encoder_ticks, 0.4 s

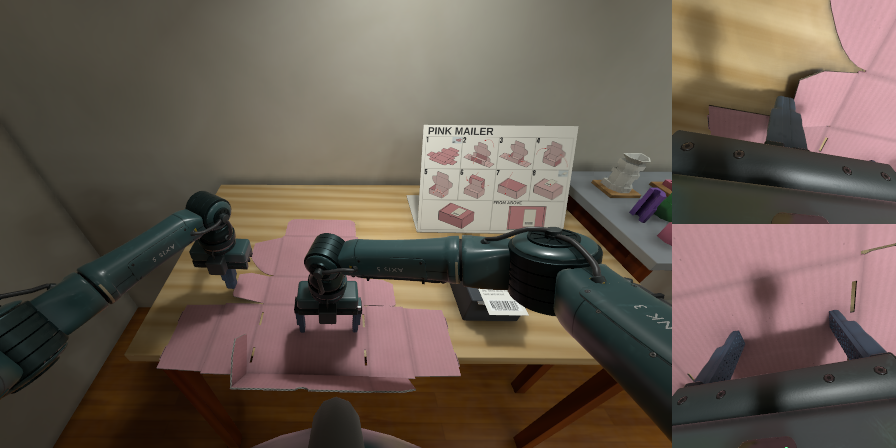R joints 72 8 -100 76 -105 74 -108, 447 15 15, 0 0 -100, 0 -100 0, 99. L joints 53 31 -56 71 -125 91 -151, 542 241 38, 1 3 -100, -3 -100 -3, 0. Torso joints 437. Base. Head 0 40. Camera 112 0 575, 77 0 -64, 0 -100 0
2862,2137,908,2915,852,2888,819,99,2648,2397,1409,2855,622,3086,330,0,437,0,0,2048,2049,2505

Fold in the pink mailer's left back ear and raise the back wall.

2848,2131,900,2896,850,2877,808,100,2624,2401,1487,2856,752,3047,281,0,436,0,0,2048,2049,2505
